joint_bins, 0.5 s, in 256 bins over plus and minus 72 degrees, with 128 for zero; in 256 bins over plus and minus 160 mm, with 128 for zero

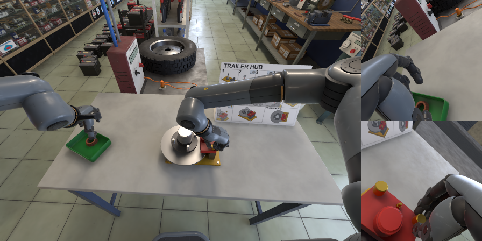R joints 87 48 -96 102 -99 101 -18, 440 -144 967, -1 1 -100, -3 -100 -1, 11, tips 16 34 123, 25 61 124, 6 61 124, -13 42 57. L joints 111 101 -122 124 -119 50 -109, 489 304 1037, 1 0 -100, -97 -26 -1, 29, tips 18 -16 108, 27 -78 109, 6 -44 75, -13 -40 66. Torso joints 728. Head -2 49. Camera 127 -2 1480, 66 -3 -75, -4 -100 0

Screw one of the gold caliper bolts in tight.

117 129 132 99 173 127 192 0 128 128 128 128 128 128 128 128 128 128 128 128 128 128 128 128 127 128 128 77 128 128 128 128 128 128 128 128 128 128 128 128 130 128 128
